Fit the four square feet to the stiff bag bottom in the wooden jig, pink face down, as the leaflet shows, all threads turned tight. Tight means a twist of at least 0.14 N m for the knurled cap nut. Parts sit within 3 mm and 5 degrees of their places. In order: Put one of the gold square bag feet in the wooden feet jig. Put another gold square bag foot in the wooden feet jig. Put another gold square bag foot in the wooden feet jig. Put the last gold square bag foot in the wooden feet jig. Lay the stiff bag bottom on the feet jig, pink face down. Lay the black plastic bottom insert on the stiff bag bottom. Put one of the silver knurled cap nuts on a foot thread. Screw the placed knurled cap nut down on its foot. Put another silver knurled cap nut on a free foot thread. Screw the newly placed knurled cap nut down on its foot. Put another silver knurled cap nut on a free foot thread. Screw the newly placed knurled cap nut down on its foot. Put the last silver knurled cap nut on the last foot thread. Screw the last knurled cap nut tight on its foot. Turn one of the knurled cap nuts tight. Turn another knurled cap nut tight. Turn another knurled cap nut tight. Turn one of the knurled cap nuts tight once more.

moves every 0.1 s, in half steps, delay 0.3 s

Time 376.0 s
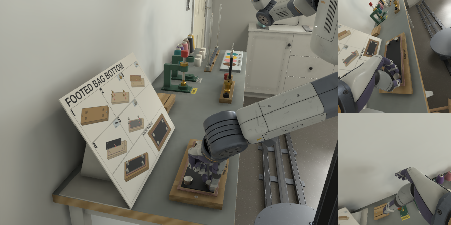C526 R528514598447557437429511570096t515488623i521606624m504606625r487607622l472604602e621547635 L526619399500600500514500401018t515470624i524437625m506437625r490460566l479461559e597534371

L500498500500518500500i497516494m499515493r500500497
L500498500499526502500t503470487i497515494m500514493r500500497l501499498
L500498500499528502500t503472488m500513494l500500498
L500500500498530499500t501474489i497514494m501512494r500500497l500500498
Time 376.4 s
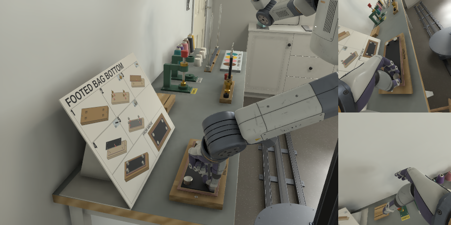C526 R527514598447557437429511570096t515488623i521606624m504606625r487607622l472604602e621547635 L526619399500600500511500401013t515468624i524440626m505440625r490460563l479461557e597534371

L500500500498530499500t500476491i497513495m501511495l500500498
L500498500500530500500t498477491r500499497l500499498e473500517
L503498500500530500500m500510496l500499498
L503500500498530499500t496478492m500509496l500499498
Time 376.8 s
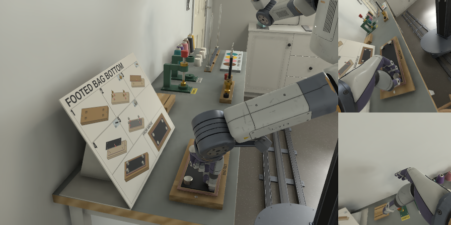C526 R527514598447557438429511570096t515488623i521606624m504606625r487607622l472604602e621547635 L526619399500600500489500401012t519467624i525440625m505441625r490460560l479460554e593535374

L504500498498530499500t495478492r499499498
L504500498498530499500t495479492i497514495m500507496l500499499
L504498498498530499500t494479492i497513495r499499499
L505498497498524499500
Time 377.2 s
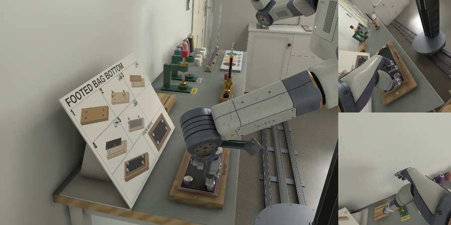C526 R527514598447557437429511570096t515488623i521606624m504606625r487607622l472604602e621547635 L525619400499600500471500404012t520467624i525439626m506442625r491459558l479459552e587536377

L505500497500512500500t495480492m501505497r500498499
Lt494478492i498515495
hold
L505498497498502499500t494476490i497516494m500506497
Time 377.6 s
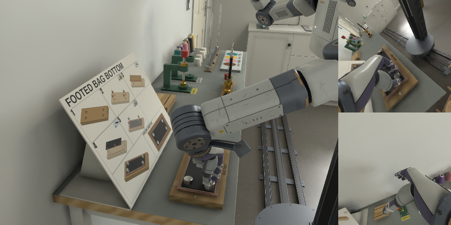C526 R527514598447557437429511570096t515488623i521606624m504606625r487607622l472604602e621547635 L525619400500600500452500412012t519468624i524438626m505443624r490458556l478458551e583537381

hold
Lt493478492i497515495m500505498
L505500497498494499500t496483494i498512496m500504498
L505500497498466499500t498494498i500504499m500501499
L505500497500434500500t501501500i500499500m500499500e548484459
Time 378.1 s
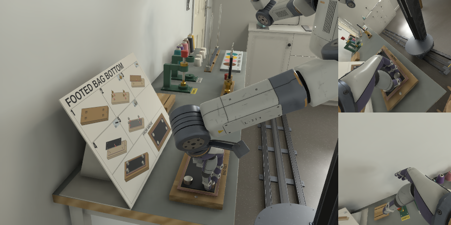C526 R527514598447557437429511570096t515488623i521606624m504606625r487607622l472604602e621547635 L525619400500600500451500413012t518467624i524438626m505443624r490457556l478458551e583537381

L504498498500416500500t501503500i500497500m500497500
L504498498500416500500t502504500i500495500m500495500
L503498500500444500500t500506500i500494500m501492500r500502504l500502504
Lt498504500i500496500m501492500l500501503
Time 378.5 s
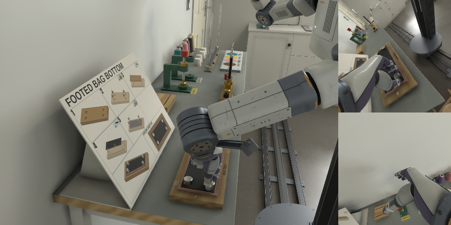C526 R527514598447557437429511570096t515488623i521606624m504606625r487607622l472604602e621547635 L525619400500600500473500404014t517469624i524438626m505441625r490457556l478458551e587536377

L497500500500494503500i500499500r500502507l501502506
Lt498500500m500498500r500500504
L500500500500498500500m500501500r500500502l500500503
L501500498r500500502l500500502
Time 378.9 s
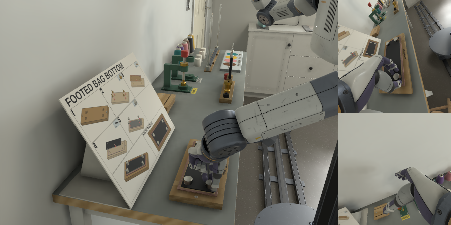C526 R528514598447557437429511570096t515488623i521606624m504606625r487607622l472604602e621547635 L526618399501600500512500401027t517474624i524431626m506433625r490459559l478460554e597534371

Lr500500502l500500502
hold
Lr500500502
Lt499489500i500507500m500511501r500501502
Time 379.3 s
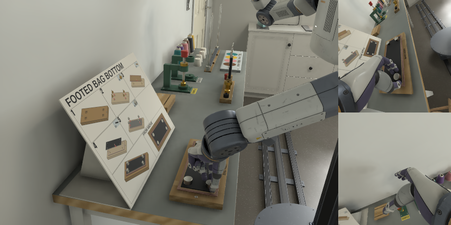C526 R528514598447557437429511570096t515488623i521606624m504606625r487607622l472604602e621547635 L526618399500600500514500401028t516475624i524432626m506432625r490459563l478460558e597534371

L503500500
Lt500495500i500507500m500505500
L503500500500502500500t500498499i500502499m500502498
Lt502487496i499506498m500507496r500500498l501500499
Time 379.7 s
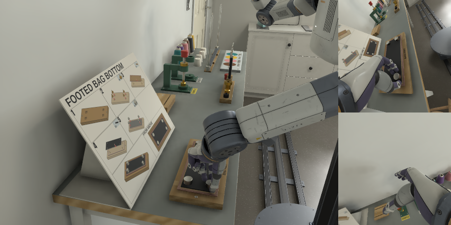C526 R527514598447557437429511570096t515488623i521606624m504606625r487607622l472604602e621547635 L526619399500600500514500401024t515473625i524433626m506434625r490459565l478461559e597534371

Lt503477492i498510496m500512495r500500497l501500497
L502498501500506500500t503471488i497514495m499515493
L502498501500518500500t503472488r500500497
L502498501500528500500m499515493r500500497l501500498
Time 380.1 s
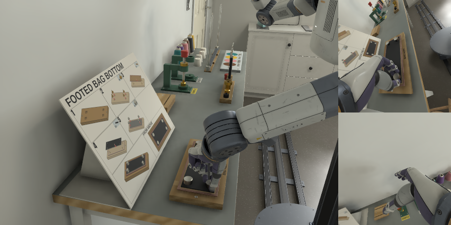C526 R527514598447557437429511570096t515488623i521606624m504606625r487607622l472604602e621547635 L526619399500600500513500401016t515469625i524438626m506438626r490460566l478461559e597534371

L500498500500530500500t502477491i498512496m500513494l501499498
L500498500500530500500t501475490i498513495m501513494r500500497l500499498
L502498501500528500500t500476491l500500498
L503498500500530500500t499477491m500512495r500499497l500500498e471500518
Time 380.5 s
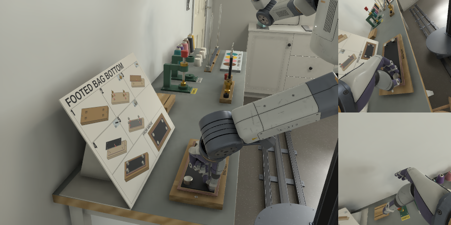C526 R527514598447557438429511570096t515488623i521606624m504606625r487607622l472604602e621547635 L526619399500600500502500400012t516467624i523439625m505440625r490460562l479461556e595535372

L503498500498530499500t497476491i499513496m500511495l500499498
L504498498498530499500t496477491m500510495r500499498l500499498
L503498500500530500500
L506500499500530500500t495478491r500499499l500499499
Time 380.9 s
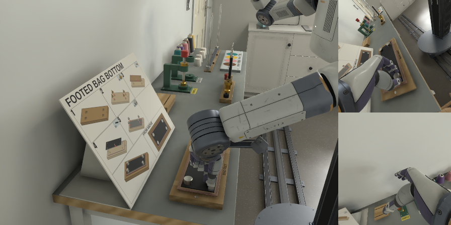C526 R527514598447557438429511570096t515488623i521606624m504606625r487607622l472604602e621547635 L525619399499600500484500401013t519467624i523438625m506441625r490460560l479460554e590536376

L506500499498530499500t494479492m501509496
L507498498498524499500t493479492i497512496m501508496r499499499
L507498498498514499500t493480493m501506497r499499499
hold
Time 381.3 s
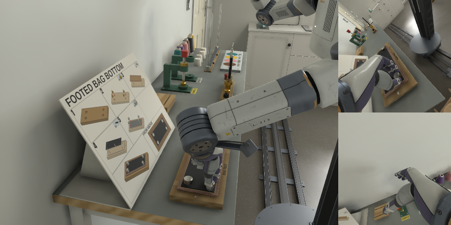C526 R527514598447557438429511570096t515488623i521606624m504606625r487607622l472604602e621547635 L525619400499600501461500408012t520467624i525438626m505442625r490459557l478459551e585536379

Lt492481492r500499499
Lm500505497
L508500496498494499500t495486495i499509497m500504498
L507500495498466499500t498495499i500503499m500501499
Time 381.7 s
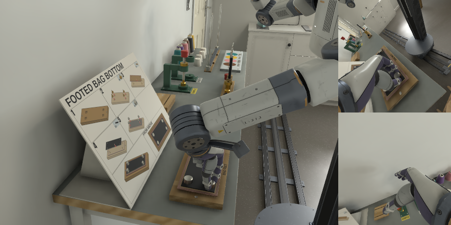C526 R527515599447557437429511570096t515488623i521606624m504606625r487607622l472604602e621547635 L525619400499600500451500413012t519467624i524437626m506443625r490458556l478458551e583537381

L505500497500434500500t502501500i500499500m500499500e548488459
L505498497500416500500t502503500i500496500m500497500
L504498498500418500500t503504500i500494500m500496500
L502498501500444500500t500506500i500493500m501491500r500500503l501502502
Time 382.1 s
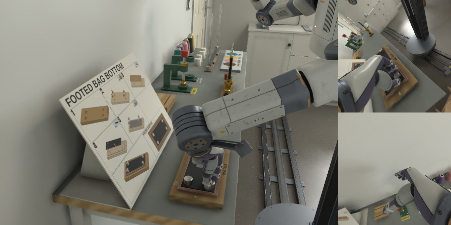C526 R527514598447557437429511570096t515488623i521606624m504606625r487607622l472604602e621547635 L525619400500600500455500411012t517468624i524438626m505443625r490457556l478458551e585537379

L500498500502474501500t498504500i500497500m501492499r500501504l500501503
Lt497502500i499500500r500502507l501502506
Lt497500500m501499500r500501504l500501504
Lr500500504
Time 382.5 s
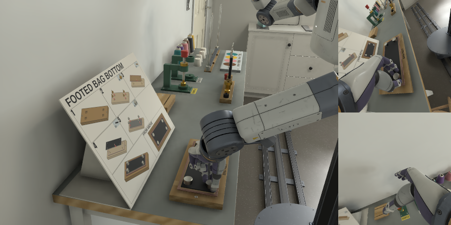C526 R528514598447557437429511570096t515488623i521606624m504606625r487607622l472604602e621547635 L526619399500600499510499401023t519472625i524432626m505436625r490457556l478458551e596534371

L500500500i500501500r500500502l500500502
Lm500501500r500500502
Lr500500502
Lr500500502l500500501
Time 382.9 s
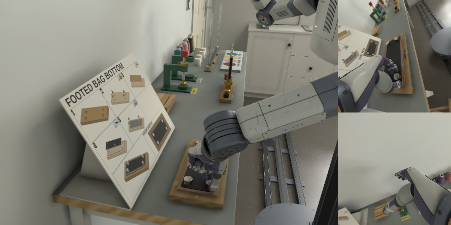C526 R527514598447557437429511570096t515488623i521606624m504606625r487607622l472604602e621547635 L526618399500600500513500401028t515474625i523432626m507431625r490459563l478460557e597534371

Lt500489500i500506500m500511500r500501502l501501502
L502502501r500501501
Lt500495500i500506500m500505500
Lt500500499i500506499
L502500501500502497500t501486496i499506498m499507497r500500499l500499499
Lt502476491i499509496m499512495r500500497l500500497
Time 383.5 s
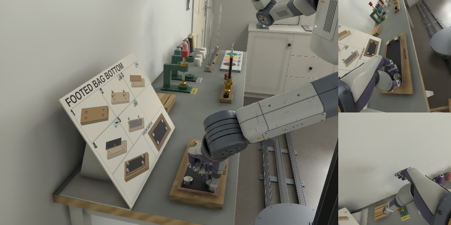C526 R527514598447557437429511570096t515488623i521606624m504606625r487607622l472604602e621547635 L526618399500600500513500401019t515470625i523435626m507437626r490460566l479461559e597534371

L500500500500508500500i499508497l501500497
L500500500502518501500t502478493r500500497l501500497
L502498501500526500500t502479493r500500497l501499497
L502498501500528500500t501477492i498509497r500500497
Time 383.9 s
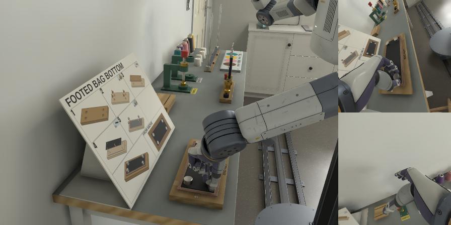C526 R527514598447557437429511570096t515488623i521606624m504606625r487607622l472604602e621547635 L526619400501600500513500401014t515469625i524439625m506440625r490460565l479461559e597534371

L502498501500530500500t501475491i498511497m499512495r500500497l500500498e475500516
L502498501500530500500t500474490i498512496r500500497l500500498
L502498501498530499500t499473490l500500498
L502498501498530499500t498475490r500499497l500499498
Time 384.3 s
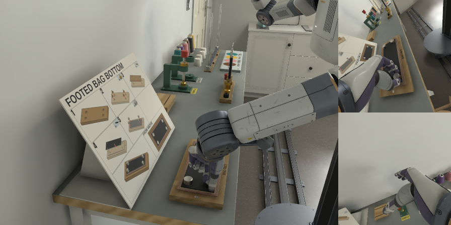C526 R527514598447557438429511570096t515488623i521606624m504606625r487607622l472604602e621547635 L526619400500600500497500400013t517468625i524439625m506440625r490460561l479460555e594535373

L502498501500530500500t497477491i497511496m501511495
L502500501500530500500t496478491m501510495l500499499
L504498501500530500500t496479492i498511496m501509496r499499499l500499499
L504498501498530499500t495479492m501508496
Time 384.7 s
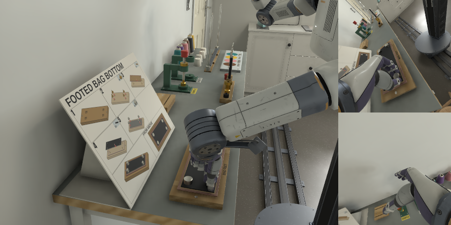C526 R527514598447557438429511570096t515488623i521606624m504606625r487607622l472604602e621547635 L526619399500600500479500402012t518467625i524439625m505441625r490460559l479460553e588536377

L506498499498524499500t493479492r499499499l500499499
Lt493480492i498511496m501506497r500498499
L507498498t492480492
Lm500505497
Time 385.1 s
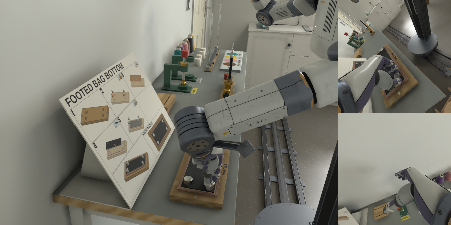C526 R527514598447557438429511570096t515488623i521606624m504606625r487607622l472604602e621547635 L525619400500600500456500410012t520467625i524438626m505443625r490459557l478459551e584537380

Lt492479492i498512496
Lt496484495i498509497m500504498
Lt498495498i499503499m501502499
Lt501501500i500499500m500499500
